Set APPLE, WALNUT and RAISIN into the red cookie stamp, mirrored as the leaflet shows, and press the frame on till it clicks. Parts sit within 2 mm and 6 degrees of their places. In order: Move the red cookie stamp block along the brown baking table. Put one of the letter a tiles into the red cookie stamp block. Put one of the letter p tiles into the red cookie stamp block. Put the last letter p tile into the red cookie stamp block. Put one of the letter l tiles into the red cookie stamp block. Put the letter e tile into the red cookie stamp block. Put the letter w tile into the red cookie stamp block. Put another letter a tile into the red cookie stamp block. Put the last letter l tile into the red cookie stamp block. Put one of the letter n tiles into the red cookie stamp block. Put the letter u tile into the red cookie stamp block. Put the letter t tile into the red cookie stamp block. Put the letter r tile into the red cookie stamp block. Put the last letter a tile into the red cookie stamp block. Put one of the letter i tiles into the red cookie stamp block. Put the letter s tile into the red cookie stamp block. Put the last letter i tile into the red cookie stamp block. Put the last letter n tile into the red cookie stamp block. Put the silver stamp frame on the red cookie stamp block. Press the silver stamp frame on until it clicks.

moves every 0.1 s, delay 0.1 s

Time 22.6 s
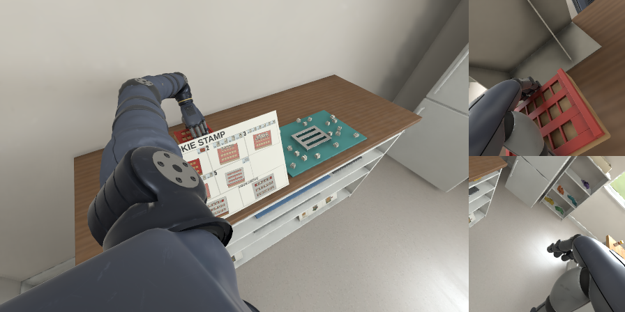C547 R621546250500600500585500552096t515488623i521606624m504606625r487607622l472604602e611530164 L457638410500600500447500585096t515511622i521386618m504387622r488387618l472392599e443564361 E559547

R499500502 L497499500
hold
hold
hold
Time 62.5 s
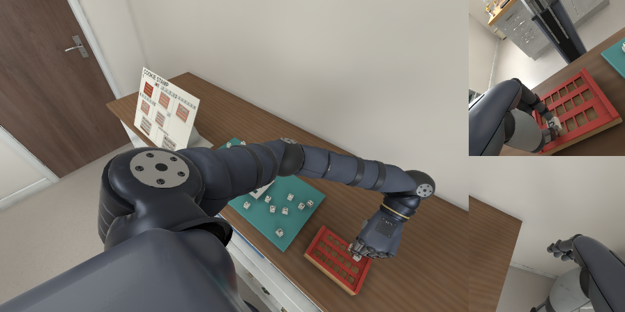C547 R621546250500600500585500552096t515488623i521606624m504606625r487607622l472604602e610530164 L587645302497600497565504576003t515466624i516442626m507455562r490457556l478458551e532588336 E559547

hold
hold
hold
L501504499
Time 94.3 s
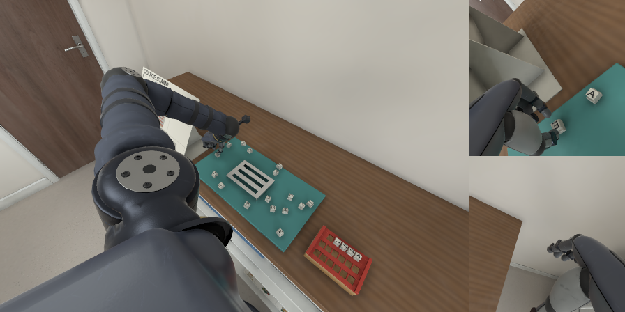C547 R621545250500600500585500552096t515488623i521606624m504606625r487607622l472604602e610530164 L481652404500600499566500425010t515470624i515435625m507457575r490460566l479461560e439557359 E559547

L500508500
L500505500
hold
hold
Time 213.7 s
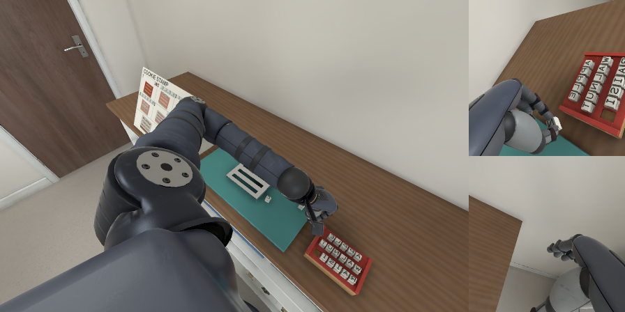C547 R621545250500600500585500552096t515488623i521606624m504606625r487607622l472604602e610530164 L564640319504600501403504476003t516466624i516442625m507455563r490458556l478458551e476580364 E559547

L496506470500471500500
L491510472501475501500
L491511477501481501500
L493510484501487501500e517518483
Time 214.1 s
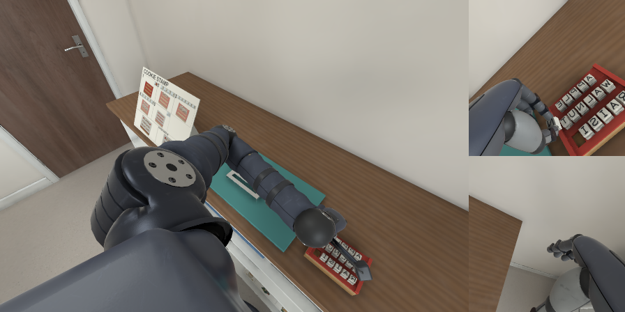C547 R621545250500600500585500552096t515488623i521606624m504606625r487607622l472604602e610530164 L565641306504600502423504437003t516466624i516442625m507455563r490458556l478458551e494596354 E559547

L495508490500492501500e511509490
L498505495e504505495
L499503499500499501500
hold
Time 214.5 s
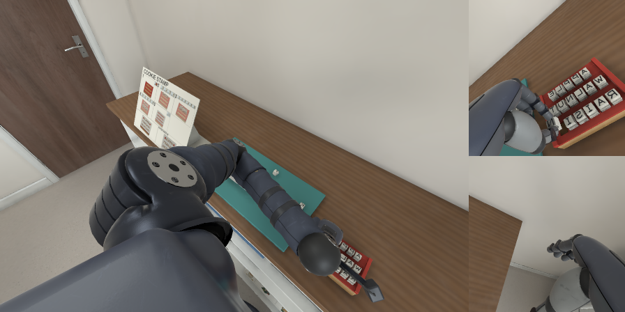C547 R621546250500600500585500552096t515488623i521606624m504606625r487607622l472604602e610530164 L563645302503600503432504427003t516466624i516442625m507455563r490458556l478458551e499601349 E559547

hold
hold
L500505499500499500500
L500509499500498500500
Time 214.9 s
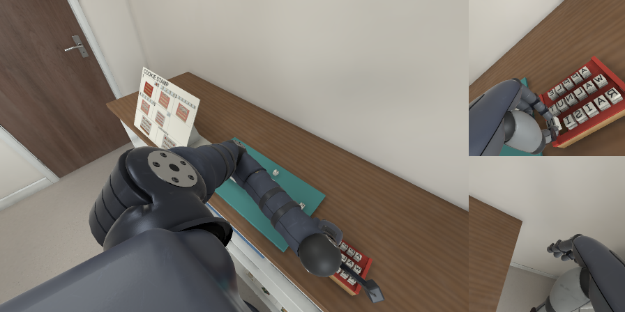C547 R621546250500600500585500552096t515488623i521606624m504606625r487607622l472604602e610530164 L563645302502600503433504426003t516466624i516442625m507455563r490458556l478458551e499602349 E559547

L500509499
L499508500
L499506500
L500504500
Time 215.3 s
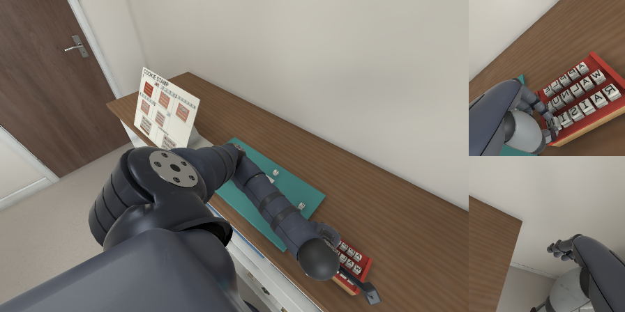C547 R621546250500600500585500552096t515488623i521606624m504606625r487607622l472604602e610530164 L562649301502600503434504425003t516466624i516442625m507455563r490458556l478458551e498603348 E559547

L500503500
L500503500
L500503500
hold
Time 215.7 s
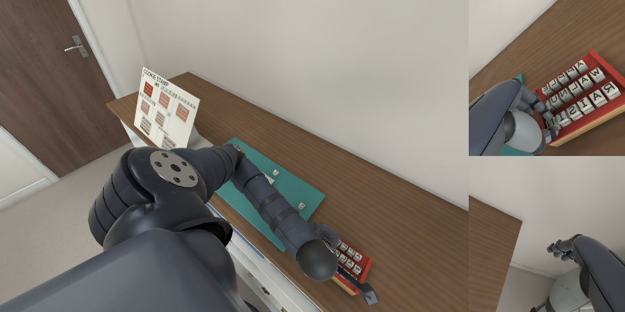C547 R621546250500600500585500552096t515488623i521606624m504606625r487607622l472604602e610530164 L562651301502600503434504425003t516466624i516442625m507455563r490458556l478458551e498604347 E559547

hold
Lt501491497i501509497r500499500
Lt500497499i500503499
Lt500501500i500499500r500501500
Lt500502500i500498500r500501500
Lt500503500i500497500
hold
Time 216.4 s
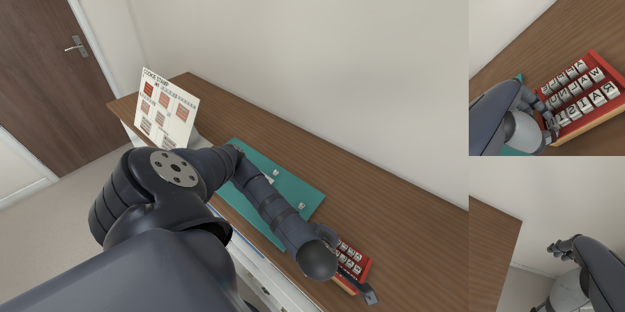C547 R621546250500600500585500552096t515488623i521606624m504606625r487607622l472604602e610530164 L563651301502600503434504425006t515468624i516440625m507455563r490458556l478458551e498604347 E559547

Li500498500
hold
L500498500i500498500m500501505r500500503l500501504
L500490500499500501500t500501500i499498500m500501504r500501503l500501503
L500482502498500502500t500505500i499495500m499501508r500501507l501502506
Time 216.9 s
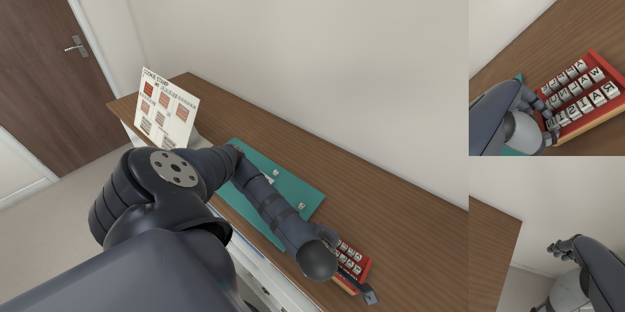C547 R621546250500600500585500552096t515488623i521606624m504606625r487607622l472604602e610530164 L562651301502600503434504425008t515469624i516437625m507456564r490458557l478459552e498604347 E559547

L498484507500500500500t500514501i500487500l500501503e499490508
L496491515502500498500t500520501i500481500m499499504l500500503e491488512
L492495527m500500502r500500502l500500502e478485517
L488496539501499499500m500500503r500500502l501501502e467480522
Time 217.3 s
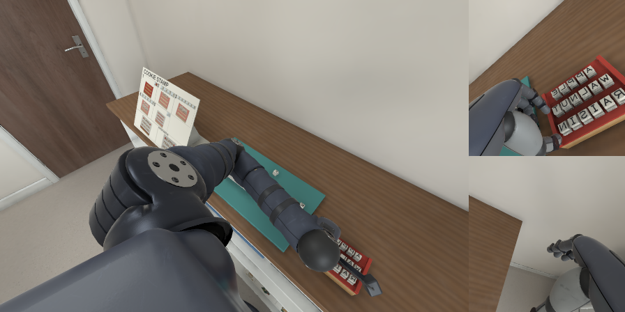C547 R621546250500600500585500552096t515488623i521606624m504606625r487607622l472604602e610530164 L562645305502600503434504425026t515481625i515424625m506456571r490460563l478460557e496600351 E559547

L483496549500498499500r500500502l501501502e457474523
L479498556500496500500e450469522
L475499558500495500500e447466517
L472499556500495500500e447465511
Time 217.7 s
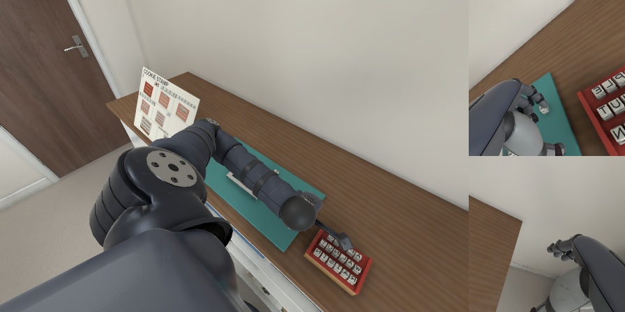C547 R621545250500600500585500552096t515488623i521606624m504606625r487607622l472604602e610530164 L555643325503600504436505423040t515491625i515416625m506457574r490460566l479461559e478589360 E559547

L468500553500496500500e447464506
R500500499 L464502551
L459504548500501500500
L457506544500503500500
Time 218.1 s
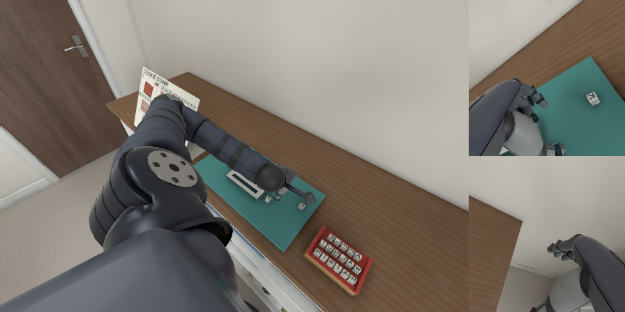C547 R621546250500600500585500552096t515488623i521606624m504606625r487607622l472604602e610530164 L540644350503600504441504420040t515491625i515416625m506456574r490460566l479461559e454573363 E559547

L460508536500505500500
L465510527500507500500
L476511517500506500500
L486511509500504500500
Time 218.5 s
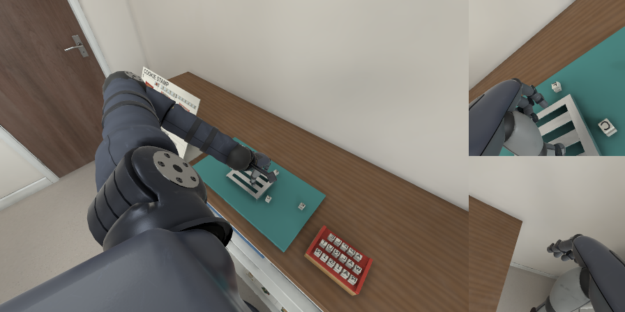C547 R621545250500600500585500552096t515488623i521606624m504606625r487607622l472604602e611530164 L523647366503600503435504424040t515491625i515416625m506456574r490460566l479461559e438557358 E559547

L493509504
L498505501
L500502500
L500500500
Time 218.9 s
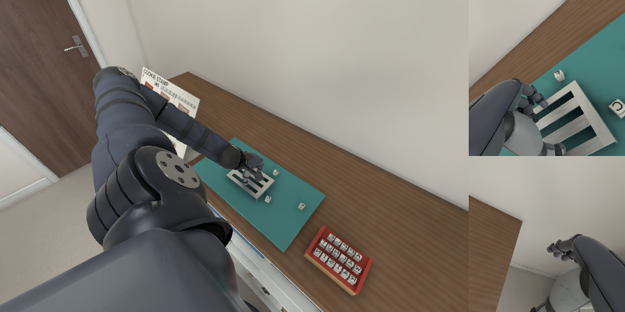C547 R621545250500600500585500552096t515488623i521606624m504606625r487607622l472604602e610530163 L519651368503600503432504427040t515491625i515416625m506456574r490460566l479461559e436556357 E559547

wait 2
Li500499500
Lt500505500i500492499m500499505r500500501
Lt499520498i502477495m499490521r499499515l500501505
Lt498533492i504466489m498456540r497476542l499493529
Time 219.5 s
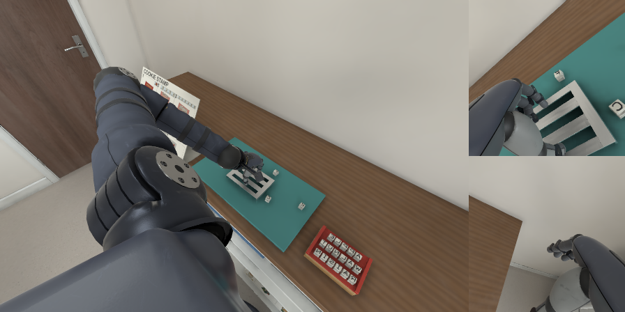C547 R621545250500600500585500552096t515488623i521606624m504606625r487607622l472604602e610530164 L519651368503600503432504427042t515492625i515414625m506456575r490460566l479461560e436556358 E559547

Lt500537484i505468486m498423530r494435545l494460545
Lt499527484i504478488m499424510r498413521l489422525
Lt500515488i502487491l491426500
Lt501507493l494452478
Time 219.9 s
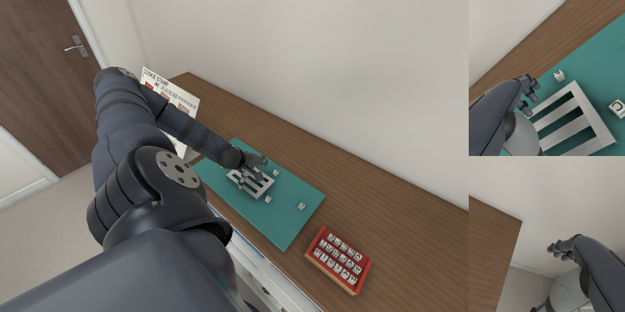C547 R621545250500600500585500552096t515488623i521606624m504606625r487607622l472604602e610530164 L519651369503600503432504427096t515529613i520377612m504387615r485403616l473424606e436556358 E559547

Lt501502497r501490495l501485487
L500501500t501496504i500503504m500504504r501502503l503501501
L499504500500501500500t500488510i500512510m500511510r500510509l504506507
L499508500t500494506i500501501m500501500r500505505l501501502
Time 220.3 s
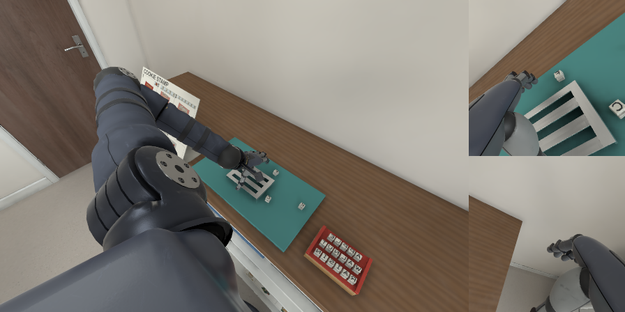C547 R621545250500600500585500552096t515488623i521606624m504606625r487607622l472604602e610530164 L519651369503600503432504427096t515536607i521371608m504371609r487370606l470379587e436556358 E559547

L500510500t500499500i500504502m500502501r500502502l501500500
L500510500t500500499i500504503m500505503r500503502l501502502
L500509500t500499501i500505504m500504504l501503503
L500508500i501505504m500504504r500504503
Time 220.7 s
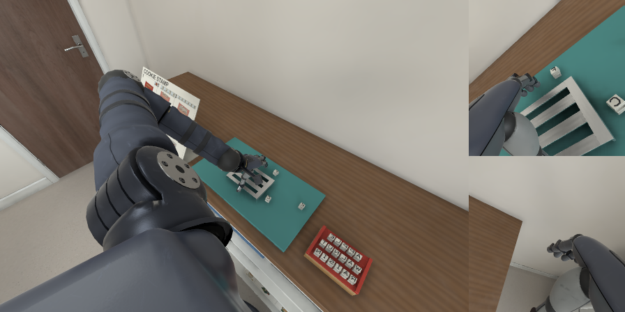C547 R621545250500600500585500552096t515488623i521606624m504606625r487607622l472604602e610530164 L518655369503600503431504427096t515530612i521378613m504376614r487377612l472382591e437558358 E559547

L500506500t500498502m500502502
L500505500t500498501
L499503500t500498501i500501500m500501500
Lt500497501i500502501m500502501
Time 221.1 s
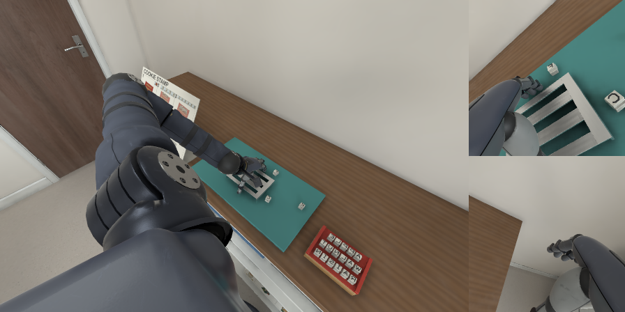C547 R621545250500600500585500552096t515488623i521606624m504606625r487607622l472604602e610530164 L519658369503600503431504427096t515527615i521382617m504381618r487381614l472384594e438560359 E559547

L500500500t500498501i500499500m500501500
Lt500498501i500503502m500504503r500505503l500504503
Lt500496503i500505503m500504503r500506504l500505504
Lt500496503i500506504m500504503r500506504l500505504
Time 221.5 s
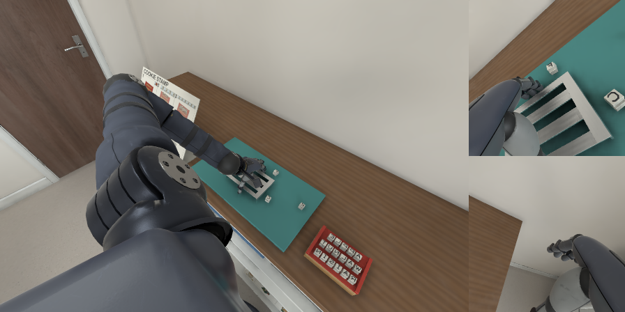C547 R621545250500600500585500552096t515488623i521606624m504606625r487607622l472604602e610530164 L518658369503600503431504427096t515524616i521384618m504384619r487383616l472387596e438560359 E559547

Lt500496502i500504503m500505503r500506503l500505504
Lt500496502i500505503m500505503r500506503l500505504
Li500501500m500505503r500506503
Lt500497502m500505503r500505502l500506504
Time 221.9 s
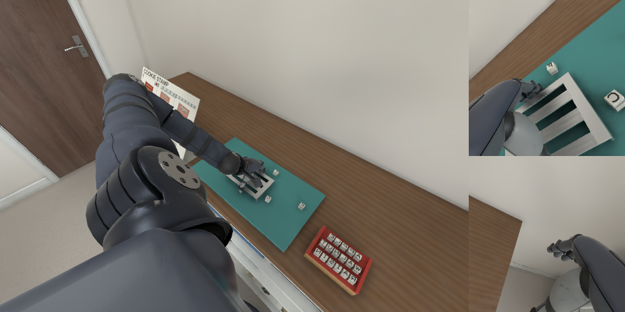C547 R621545250500600500585500552096t515488623i521606624m504606625r487607622l472604602e610530164 L519658369503600503431504427096t515520619i521389622m504390623r488391620l472393600e438560359 E559547

Lt500494503m500506501r500505501l500505503
Lt500493504m500507501r500499500
Lt500498501r500499500l500503502
Lm500503501l500501500
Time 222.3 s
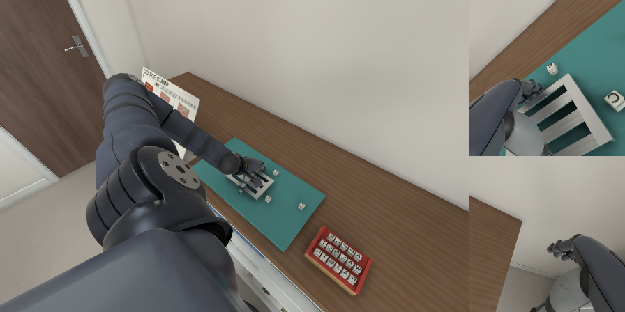C547 R621545250500600500585500552096t515488623i521606624m504606625r487607622l472604602e610530164 L519658369503600503431504427096t515519620i521389621m504394625r487392621l472398604e438560359 E559547

Lt500490504i500502501m500500501r500502501l500499499
Lt500485506i500504502m500501501
Lr500502501
Lm500503500r500504501
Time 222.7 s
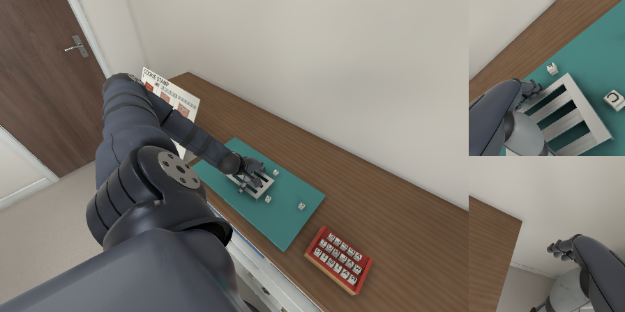C547 R621545250500600500585500552096t515488623i521606624m504606625r487607622l472604602e611530164 L519658369503600503431504427096t515518621i521389621m504393625r487391621l473401605e438560359 E559547

L500502501500500499500
hold
hold
hold
L500499501
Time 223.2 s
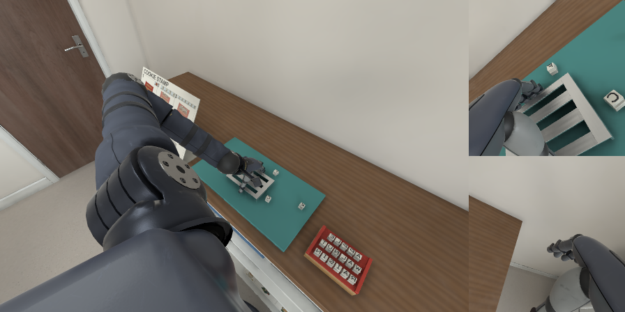C547 R621545250500600500585500552096t515488623i521606624m504606625r487607622l472604602e610530164 L518658369503600503431504428096t515518621i521389622m504393625r487392621l473401605e438559359 E559547

L500496501
L501492500
L501488499t499490503i499504501r501504501
L501486498
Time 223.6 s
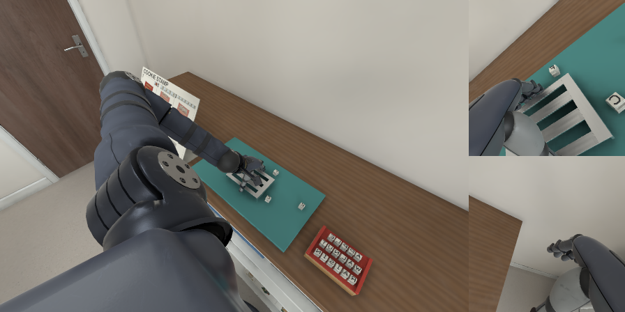C547 R621545250500600500585500552096t515488623i521606624m504606625r487607622l472604602e610530163 L518655368503600503431504427096t516517621i521389622m504393625r487392621l473401605e437558358 E559547

L503485496
R500500500 L509485490
R500500500 L516486482
L522489474
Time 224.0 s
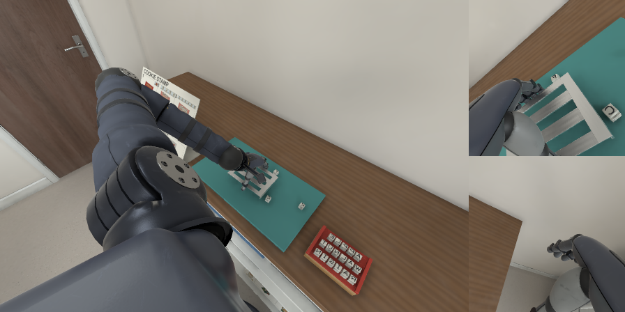C547 R621545250500600500585500552096t515488623i521606624m504606625r487607622l472604602e611530164 L521649365504600503431505427096t515517621i521390621m504393625r487392621l473401605e436556358 E559547

L526491469
L528493467t498491503i501504502
L528494467e529525508
L528496467
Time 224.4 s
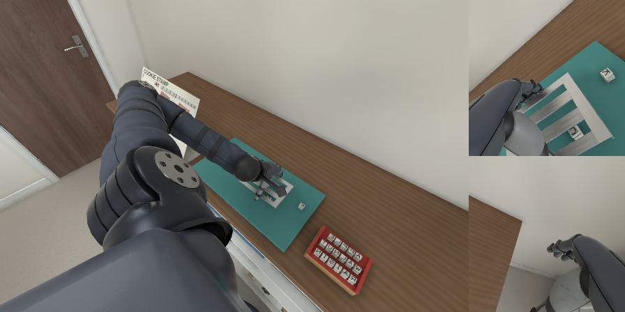C547 R621545250500600500585500552096t515488623i521606624m504606625r487607622l472604602e610530164 L533645352504600503431505427096t515517621i521389622m504393625r487392621l473401605e443565361 E559547

L528497467
L528499466t501492502i499503501m500503501r499500500l499499499
L528499466t501493502i499504502m500503501r500499500l499500500
L523500473t501496500i500502501m500505500r500503499l500505503
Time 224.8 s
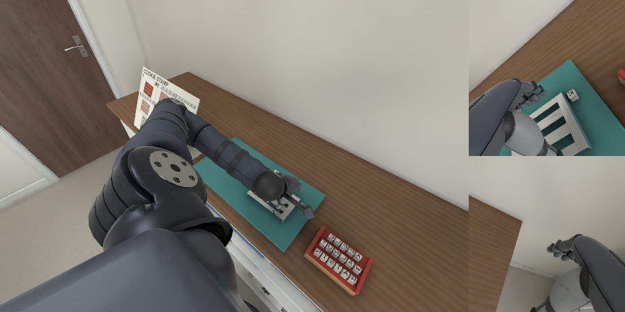C547 R621545250500600500585500552096t515488623i521606624m504606625r487607622l472604602e610530164 L546644337504600503431505427095t514505625i521394624m504397625r487395622l473402605e459578363 E559547

L511500487i500501501l500506502
Li500504501m500504500r500504499
Lt500498499i500508501m500505500r500505500l500503501
L499500500t500497500i500505501m500505500r500506500l500509501
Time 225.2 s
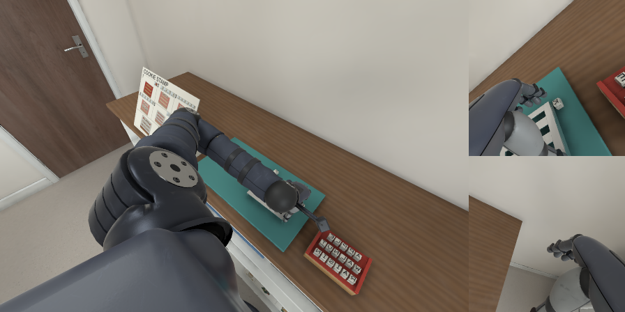C547 R621545250500600500585500552096t515488623i521606624m504606625r487607622l472604602e610530164 L550644332503600503431505427088t515503625i521398625m504402625r488399621l473408608e468584362 E559547

Lt500496500i500504500m500505500r500506500l500509501
Lt500495500i500504500m500505500r500505500l500507501
Li500503500m500505500r500506500l500506500
Lt500496500i500503500m500505500r500506500l500506500
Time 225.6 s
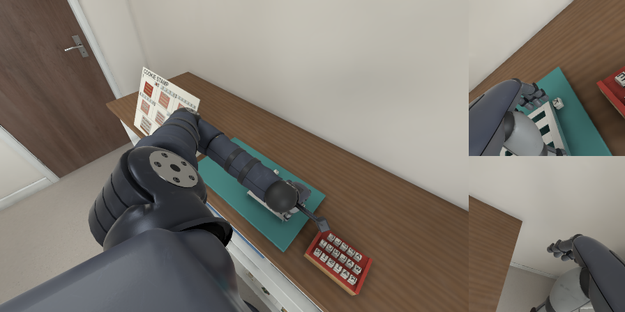C547 R621545250500600500585500552096t515488623i521606624m504606625r487607622l472604602e610530164 L550644332503600503431505427076t515497625i521405626m504408625r488406621l473417609e468584362 E559547

Lt500496500i500503500m500505500r500506500
Lt500496500m500505500r500505500l500505500
Lt500496500i500503500m500505500r500505500l500506500
Lt500496500i500503500m500505500r500505500
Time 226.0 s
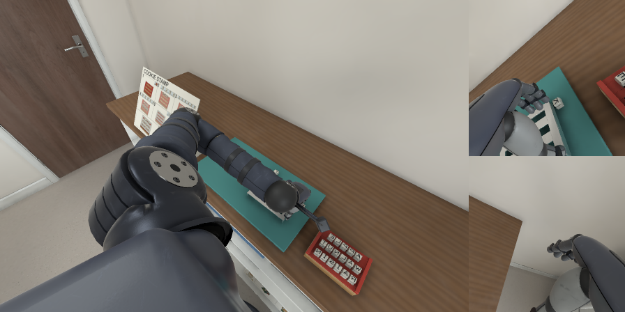C547 R621545250500600500585500552096t515488623i521606624m504606625r487607622l472604602e610530164 L550644332504600503431505428067t515493624i521409626m504414625r488414621l473424609e468584362 E559547

Lt500496500i500503500m500505500r500505500l500505500
Lt500496500i500503500m500505500r500505500l500505500
Lt500496500i500503500m500505500r500505500l500505500
Lt500496500i500503500m500505500r500505500l500505500
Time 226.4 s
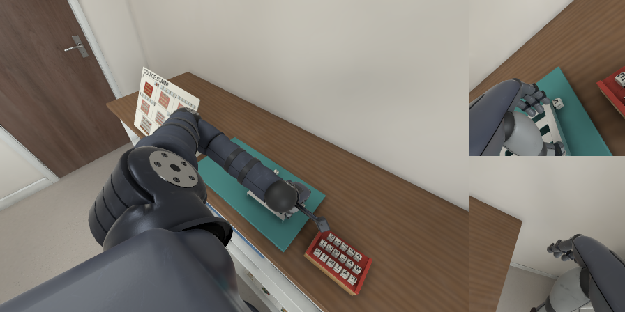C547 R621545250500600500585500552096t515488623i521606624m504606625r487607622l472604602e610530164 L550644332504600503431505427057t515488624i521412626m504421625r488420621l472431609e468584362 E559547

Lt500496500i500503500m500505500r500505500l500505500
Lt500496500i500503500m500505500r500505500l500505500
Lt500495500i500503500m500505500r500505500l500505500
Lt500495500i500504500m500505500r500505500l500505500
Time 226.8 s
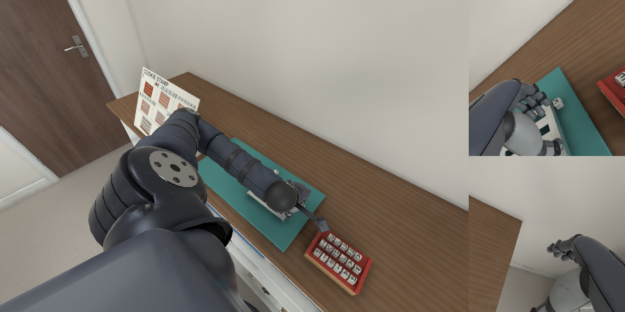C547 R621545250500600500585500552096t515488623i521606624m504606625r487607622l472604602e610530164 L550644332504600503431505427048t515484624i521416626m504427625r488426621l472437609e468584362 E559547

Lt500495500i500504500m500505500r500504500l500505500
Lt500495500i500504500m500505500r500504500l500505500
Lt500495500i500505500m500505500r500504500l500505500
Lt500495500i500505500m500505500r500504500l500504500
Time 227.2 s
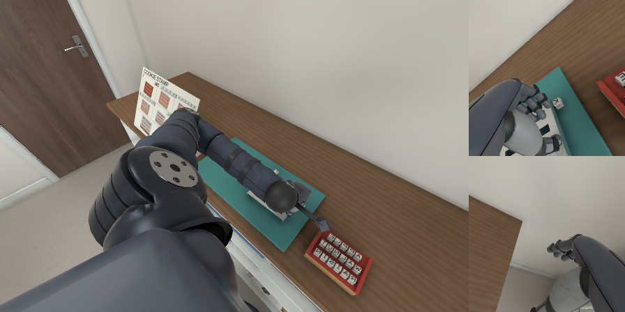C547 R621545250500600500585500552096t515488623i521606624m504606625r487607622l472604602e610530164 L550644332504600503431505427036t515478625i521421626m504433625r488431621l472444609e468584362 E559547

Lt500495500i500506500m500505500r500504500
Lt500495500i500506500m500505500r500504500
Lt500495500i500507500m500505500r500504500
Lt500495500i500507500m500505500r500504500
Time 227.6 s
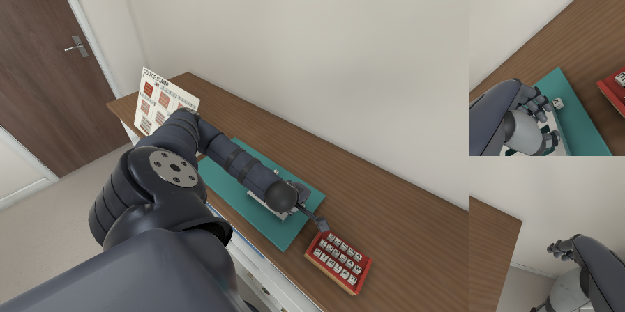C547 R621545250500600500585500552096t515488623i521606624m504606625r487607622l472604602e610530164 L550644332504600503431505427024t515472625i521428626m504439626r488436621l472447609e468584362 E559547

Lt500495500i500507500m500506500r500504500
Lt500495500i500507500m500506500r499504500
Lt500495500i500507500m500506500r499504500
Lt500495500i500507500r500504500
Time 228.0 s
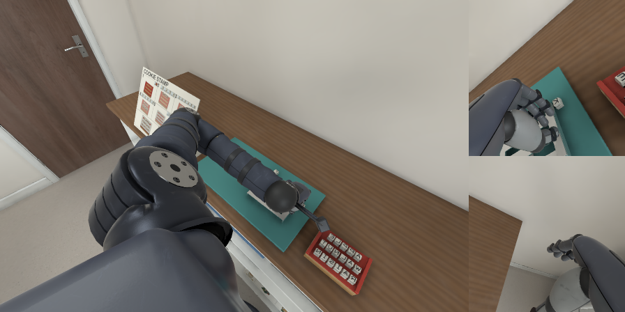C547 R621545250500600500585500552096t515488623i521606624m504606625r487607622l472604602e610530164 L550644332504600503431505428010t515466625i521437626m504446626r487441621l472447609e468584362 E559547

Lt500494500i500507500r500505500
Lt500502500i500501500m500492500r500497500l500494500
Lt500512500i500493499m500485500r500487500l500485500
Lt500517500i500478501m500476500r500482500l500478500
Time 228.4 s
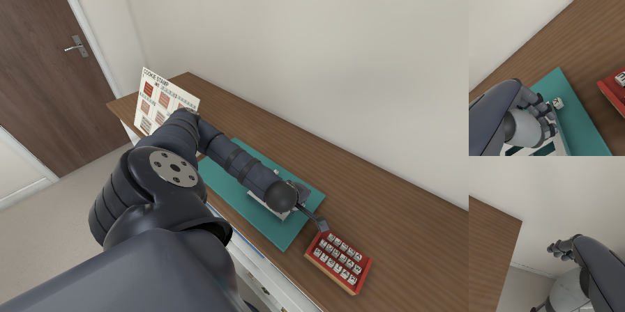C547 R621545250500600500585500552096t515488623i521606624m504606625r487607622l472604602e610530164 L550644332504600503431505428004t515463625i521442626m504445626r487443621l472444609e468584362 E559547

Lt500523500i500476500m500475500r501480501l501479501
Lt500527500i500479501m500475500r500478501l500476499
Lt500528500i500474499m500475500r500472500l499475495
Lt500525498i500476497m500475498r500471498l499475491
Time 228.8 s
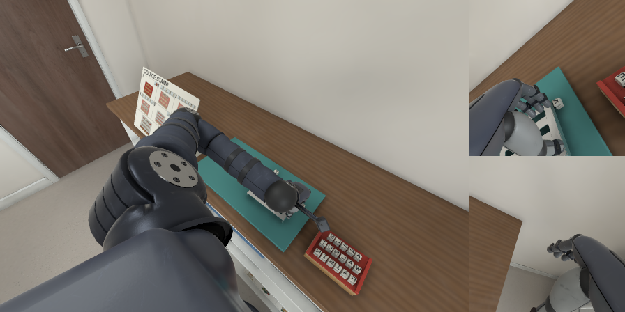C547 R621545250500600500585500552096t515488623i521606624m504606625r487607622l472604602e610530164 L550644332504600503431505428061t515491625i521415627m504414626r488417623l472414610e468584362 E559547

Lt500525493i500471490m500472492r500474494l500477487
Lt501525489i500476486m500472486r500474487l499476482
Lt501525485i500477485m500476485r500477485l499483485
Lt498517488i500486489
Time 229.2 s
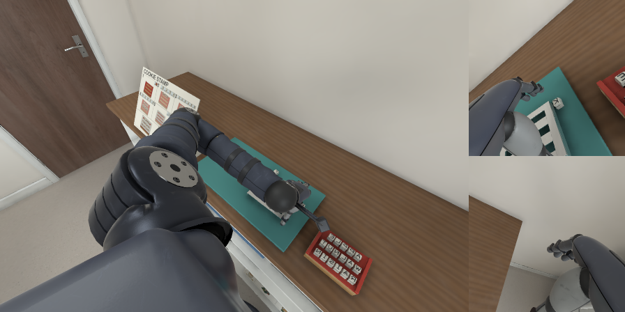C547 R621545250500600500585500552096t515488623i521606624m504606625r487607622l472604602e610530164 L550644332504600503431505428096t516523618i521382618m504380616r487382614l471383592e468584362 E559547

Lt499509491i500494494r500492493l499496495
L498499502t499495503i500507505m500506504r500505504l501505505
L495496507t500494504i500507505m500512509r500508507
L490496513t500489508m500508507r500510508
